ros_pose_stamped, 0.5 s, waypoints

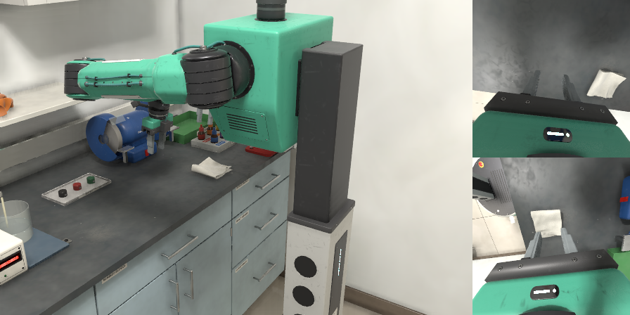R 512 -350 209, 0 22 -98, 100 0 0, 40. L 545 -102 174, 14 1 -99, -1 -100 -1, 46. Base. Camera -547 1127 832, 48 -78 -39, -85 -53 1
right_pose: {position: {x: 0.5115, y: -0.3499, z: 0.2093}, orientation: {x: -0.701, y: -0.705, z: -0.077, w: 0.078}}
right_gripper: {position: 0.0400}
left_pose: {position: {x: 0.5452, y: -0.1020, z: 0.1737}, orientation: {x: -0.997, y: 0.005, z: -0.071, w: 0.004}}
left_gripper: {position: 0.0458}
base: {forward: 0.0000, left: 0.0000, turn_left: 0.000}

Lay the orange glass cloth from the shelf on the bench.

right_pose: {position: {x: 0.5118, y: -0.3482, z: 0.2098}, orientation: {x: -0.701, y: -0.705, z: -0.077, w: 0.078}}
left_pose: {position: {x: 0.5979, y: 0.0246, z: 0.2953}, orientation: {x: -0.985, y: 0.005, z: -0.170, w: 0.003}}
base: {forward: -0.0001, left: -0.0001, turn_left: 0.000}
